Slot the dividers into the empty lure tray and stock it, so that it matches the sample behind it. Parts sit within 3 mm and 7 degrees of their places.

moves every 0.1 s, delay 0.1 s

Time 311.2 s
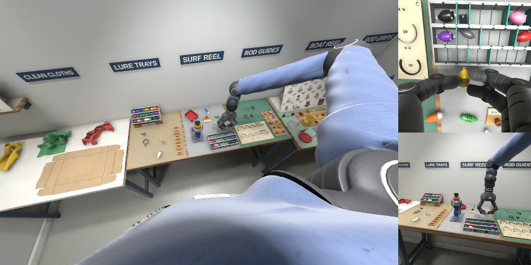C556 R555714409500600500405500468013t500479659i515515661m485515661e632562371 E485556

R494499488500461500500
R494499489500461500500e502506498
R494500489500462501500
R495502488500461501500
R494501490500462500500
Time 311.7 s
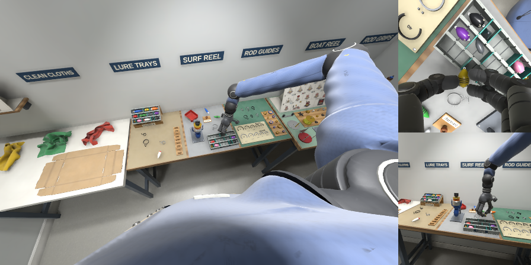C556 R552715403499600500452499412013t500479659i515515661m485515661e631563371 E485556

R494503490500462500500e497507501
R494505490500463501500e500508499
R496508491500469501500e497506501
R497509495500478500500
R498507497500488500500
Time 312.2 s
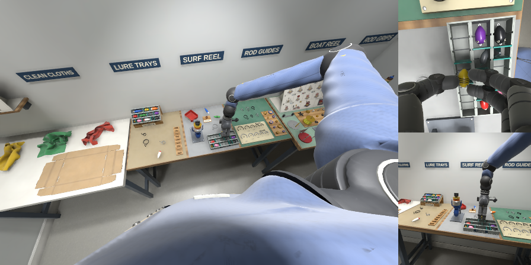C556 R550719399499600499515499401013t500479659i515515661m485515661e629565372 E485556

R499503498
hold
hold
hold
R498502500
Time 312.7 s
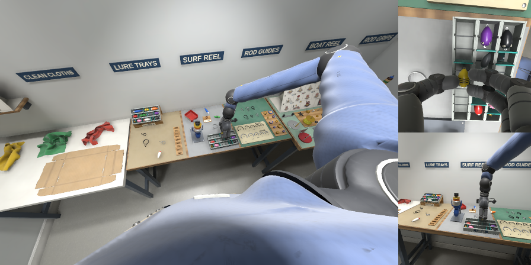C556 R550721399499600499521499402013t500479659i515515661m485515661e629565372 E485556

R498505501501499500500
R499506500
R499505500
R499503499
R499501499
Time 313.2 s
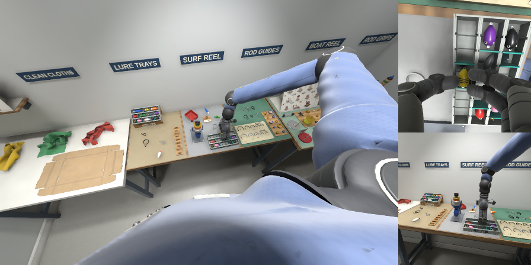C556 R549724399499600500522500402013t500479659i515515661m485515661e627567373 E485556

hold
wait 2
Rt500504498i500497498m500497498
R500499499t500499500i500499500m500499500
Rt500498500i500502500m500502500
R499499498t500497500i500503500m500503500
